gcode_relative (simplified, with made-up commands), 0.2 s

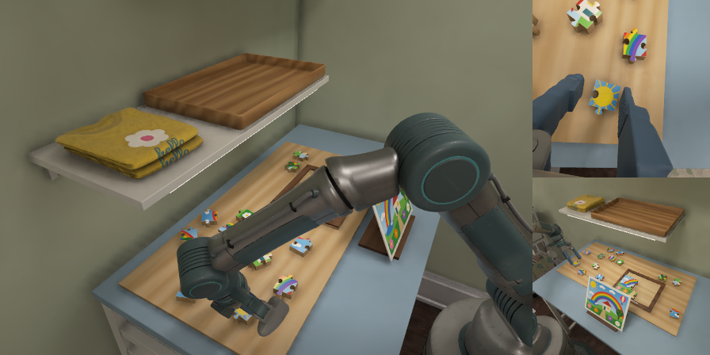R 447 325 48, 4 -48 -88, -100 -9 0, 57. Base. Camera 75 653 694, 60 -59 -54, -71 -71 -1

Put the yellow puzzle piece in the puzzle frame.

G91 G1 X0.9 Y-0.2 Z-10.9 A-0.1 B0.1 C0.0 S56.9
